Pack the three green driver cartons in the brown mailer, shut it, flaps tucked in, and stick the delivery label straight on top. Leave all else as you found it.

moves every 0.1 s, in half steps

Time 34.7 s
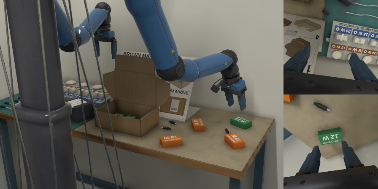C519 R598639613527594521439500579052e522576548 L453602699500600500414500551094e423566629

R499500498
R500504500500500500540
R504516502500500500540
R506526505500500500540
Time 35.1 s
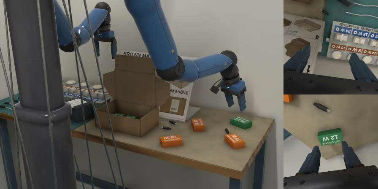C519 R598641613527594521439500579053e522576548 L453602699500600500414500551094e423566629

R509530505502502499540
R511532507502502499526
R508532507
R508532507
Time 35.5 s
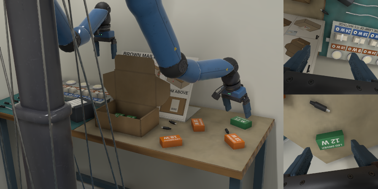C519 R600648614527594521440500580094e525574551 L452602699500600500414500551094e423566629

R509532508
R509530505
R509524505
R506522505
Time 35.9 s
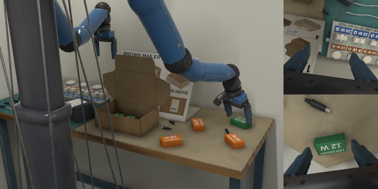C519 R602655616527594521440500580094e529571554 L453602699500600500414500551094e423566629

R504518505
R504516505
R505516504
R504516502
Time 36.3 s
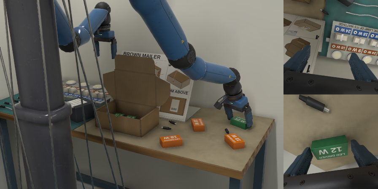C519 R603659617527594521440500580094e533568558 L452602699500600500414500551094e423566629

R504510502
hold
R500498500
hold
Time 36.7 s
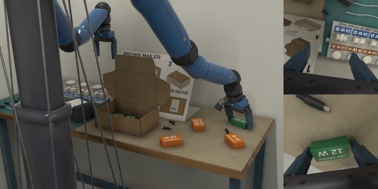C519 R604661617527594521440500580094e535567559 L453602699500600500414500551094e423566629

R499498498500500500480
hold
R500500500
hold
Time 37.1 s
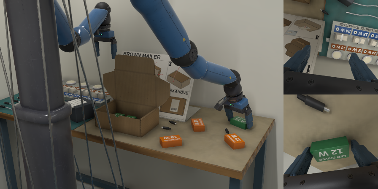C519 R604661617527594521440500580094e534567559 L452602699500600500414500551094e423566629

hold
hold
R499494498
R492472493
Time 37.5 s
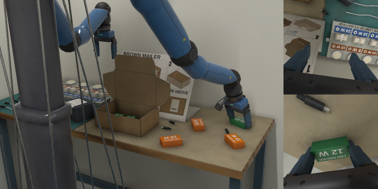C519 R604660617527594521440500580078e534567558 L453602699500600500414500551094e423566629

R483448488500500500495
R471432482500502500500
R459422476500504500500
R438430472500510500500
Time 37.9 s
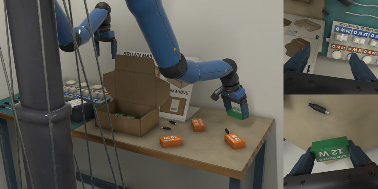C519 R599648614528594521440500580078e522576549 L453602699500600500414500551094e423566629

R418444470500518500500
R407464468498522501500
R398482470498526501500
R394496471500528500500
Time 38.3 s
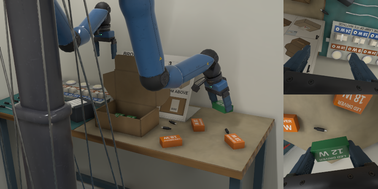C519 R578637607531594516454500589078e507582538 L452602699500600500414500551094e423566629

R391504473500530500500
R392506478501532502500
R390506482500532503500
R389504487498532501500
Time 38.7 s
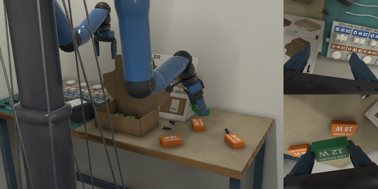C519 R554638602533594508476500597078e496584527 L452602699500600500414500551094e423566629

R391500493500532500500
R389498500501534502500
R388496506500534503500
R390494514498536501500
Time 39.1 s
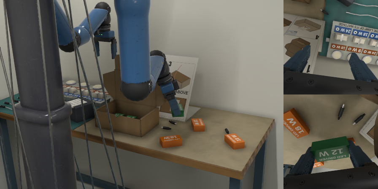C519 R530637602535594500501500600078e494584524 L453602699500600500414500551094e423566629

R392494523500538503500
R394496534501540502500
R399498543500542500500
R402502553498542501500
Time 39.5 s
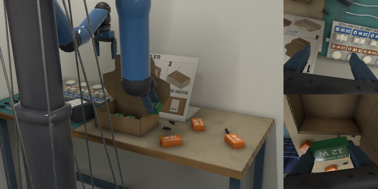C519 R510636608534594491527499596078e493583535 L453602699500600500414500551094e423566629

R406504562500544503500
R435502547501532502500
R475500520
R497500502501502502500
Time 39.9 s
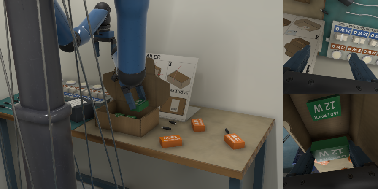C519 R493637619530594483551500586078e490580550 L452603700500600500414500551094e423566629

hold
hold
hold
R498536501
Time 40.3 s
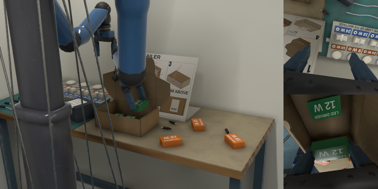C519 R494637618529594483551499586078e490580549 L453602699500600500414500551094e423566629

R498570501497500500500
R500580500
R500576500501500502500
R500562500
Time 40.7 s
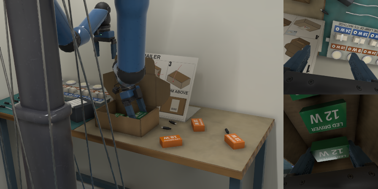C519 R494654619530594482551501586078e489579553 L452602700500600500414500551094e423566629

R500544500
R500522500
hold
hold
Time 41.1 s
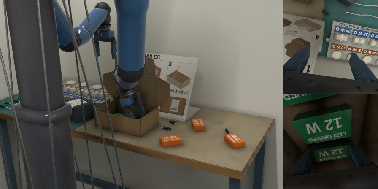C519 R494660619529594482551500586078e489579554 L452602699500600500414500551094e423566629

R499500498500500500510
R499500498500500500508
hold
hold
R500494500
